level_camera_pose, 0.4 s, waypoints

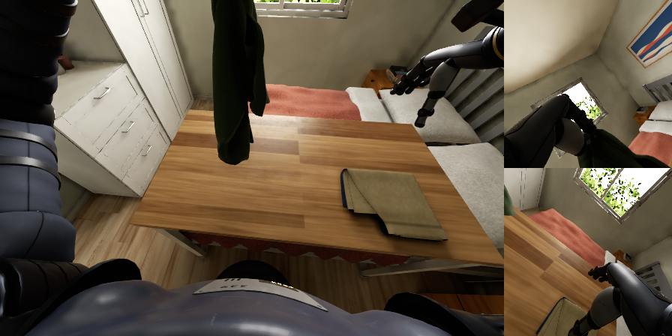R 345 220 330, 0 100 0, 10 0 100, 96, tips 15 -12 123, 21 106 124, 4 106 125, -13 107 122, -28 104 102. L -32 16 449, 47 65 59, -40 76 -52, 0, tips 14 -33 123, 21 -45 124, 5 -46 125, -12 -47 122, -27 -48 110. Base. Head 6 54. Camera 628, 0 81 58, 100 0 0
R586555333500600500510500600096t500500500i500500500m500500500r500500500l500500500 L492504362547565559460576448000t500500500i500500500m500500500r500500500l500500500 B500500500 E500500

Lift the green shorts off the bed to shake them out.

R586555332 L493485360554555564464583458000t506465482i497519490m501510494
